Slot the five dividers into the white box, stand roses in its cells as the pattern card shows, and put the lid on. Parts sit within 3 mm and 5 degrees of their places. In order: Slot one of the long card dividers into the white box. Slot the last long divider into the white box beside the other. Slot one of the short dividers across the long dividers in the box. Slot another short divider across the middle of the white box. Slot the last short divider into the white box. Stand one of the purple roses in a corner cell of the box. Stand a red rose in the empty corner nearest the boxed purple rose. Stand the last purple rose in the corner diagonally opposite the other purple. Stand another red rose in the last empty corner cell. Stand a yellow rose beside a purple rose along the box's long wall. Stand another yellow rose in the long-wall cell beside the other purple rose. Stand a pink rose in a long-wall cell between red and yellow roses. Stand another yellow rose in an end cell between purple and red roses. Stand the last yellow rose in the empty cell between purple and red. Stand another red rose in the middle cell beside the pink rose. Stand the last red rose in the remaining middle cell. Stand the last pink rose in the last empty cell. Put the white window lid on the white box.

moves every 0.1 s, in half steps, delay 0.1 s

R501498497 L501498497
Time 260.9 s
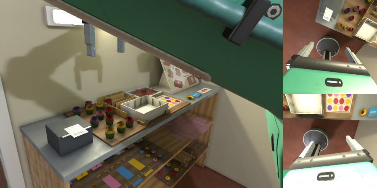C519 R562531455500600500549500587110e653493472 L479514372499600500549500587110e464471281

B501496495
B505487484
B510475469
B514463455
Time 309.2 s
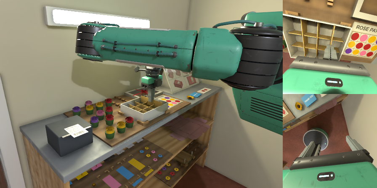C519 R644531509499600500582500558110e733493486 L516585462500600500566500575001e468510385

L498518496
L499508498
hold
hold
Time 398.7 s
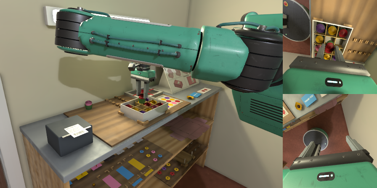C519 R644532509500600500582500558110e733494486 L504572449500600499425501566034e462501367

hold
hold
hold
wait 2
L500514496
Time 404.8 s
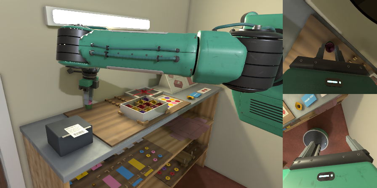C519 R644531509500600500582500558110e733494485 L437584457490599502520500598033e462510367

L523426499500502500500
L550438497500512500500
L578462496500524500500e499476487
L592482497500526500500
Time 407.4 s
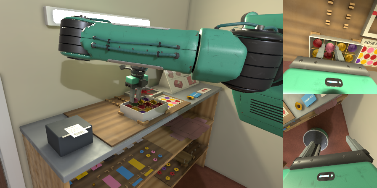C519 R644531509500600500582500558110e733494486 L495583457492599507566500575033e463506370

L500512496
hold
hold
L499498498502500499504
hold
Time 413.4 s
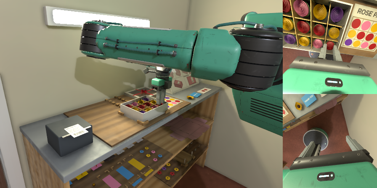C519 R644531509500600500582500558110e733493485 L528584458500600500566500575022e470507389

L503502501
L503502501
L503502501
hold
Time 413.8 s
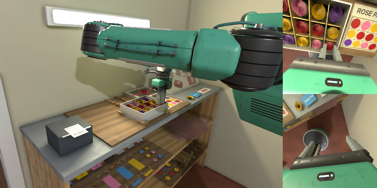C519 R644532509499600500582500558110e733493485 L528584459500600500566500575022e470507390

L502498499
L501492497
L499480498
L499464498
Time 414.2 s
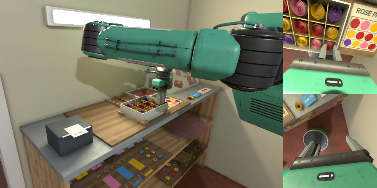C519 R644532509500600500582500558110e733493485 L528583459500600500566500575022e470506390

L500456496
L500462496
L499474498
L497488499
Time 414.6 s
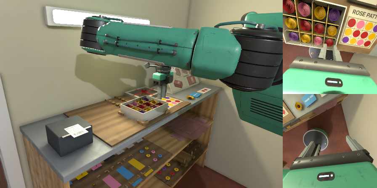C519 R644531509499600500582500558110e733493485 L529575459500600500566500575022e470503389

hold
hold
hold
L501498497
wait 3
L489500505500508500496e500494500
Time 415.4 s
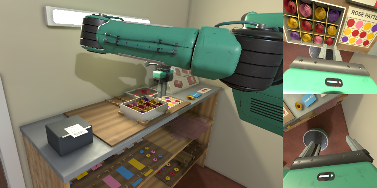C519 R644532509500600500582500558110e733493485 L529574459500600500566500575022e470502389

L478500515500518500500
L460502529500532500500
L446506542502544499500
L437506547502550499500
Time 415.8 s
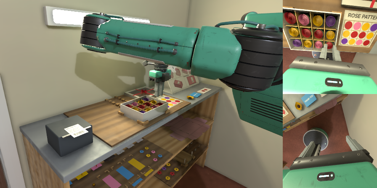C519 R644531509499600500582500558110e733493485 L522575464500600500579500562018e470503389

L441504546500548500500
L456502535501536502500
L474502521503522501500
L488500507502512499500
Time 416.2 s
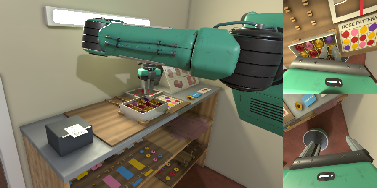C519 R644532509499600500582500558110e733494485 L510576474500600500594500533018e471505391

L496498500
hold
hold
hold
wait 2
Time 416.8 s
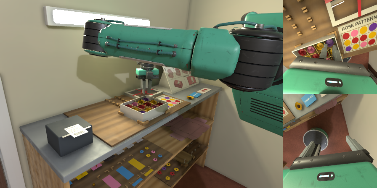C519 R644532509499600500582500558110e733494485 L510576474500600500595500531018e471505391

L498514496
L498528496
L499530498
L501526497
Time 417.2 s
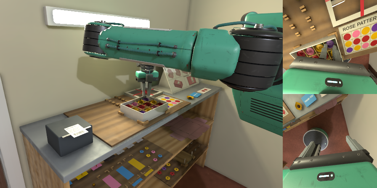C519 R644531509500600500582500558110e733493485 L510582474500600500595500531018e471508392

L501520497
L501512497
L503506497
hold
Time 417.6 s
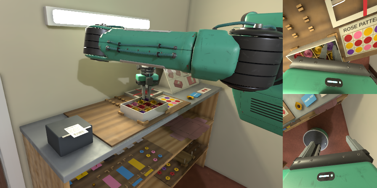C519 R644531509499600500582500558110e733493485 L510584474500600500595500531018e471509392

L506504498
L506502498
Le502496504
L503500497
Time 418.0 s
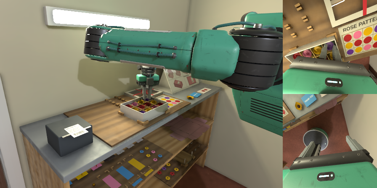C519 R644531509500600500582500558110e733493485 L511584474500600500595500531018e471509392

L501492497
L501482497
L499464498
L498454496
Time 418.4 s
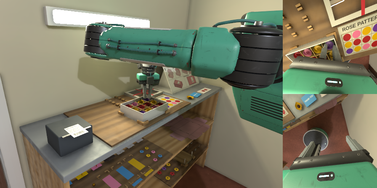C519 R644532509500600500582500558110e733493485 L511580474500600500595500531018e471507392

L498462496
L499474498
L499486498
hold
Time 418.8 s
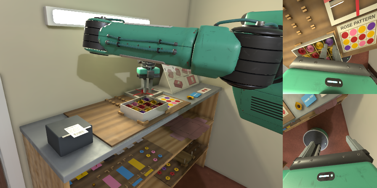C519 R644531509499600500582500558110e733493485 L511574474500600500595500531018e471504391

hold
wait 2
L500498511500496500540
L498500527500490500540
L495502552500482500534
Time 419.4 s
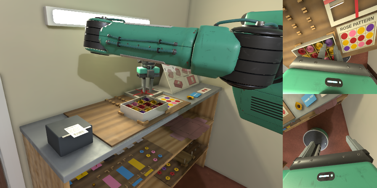C519 R644531509500600500582500558110e733493485 L511574477500600500594500535048e472504394

L493502572501476502500
L494502585501472502500
L492500592500470500500
L492500592500468500500
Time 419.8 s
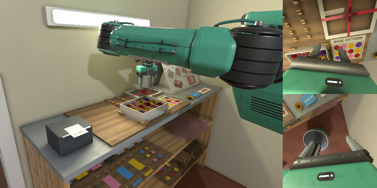C519 R644532509500600500582500558110e733493485 L509575499500600499583500556060e482506408

L491502590503468501500
L491502588503470501500
L492500581503474501500
L496500558503480501500
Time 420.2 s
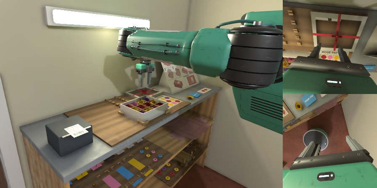C519 R644532509500600500582500558110e733493485 L507576516501600500570500571060e497510423

L497500534501488502500
L497498514
hold
L499498498502500499500
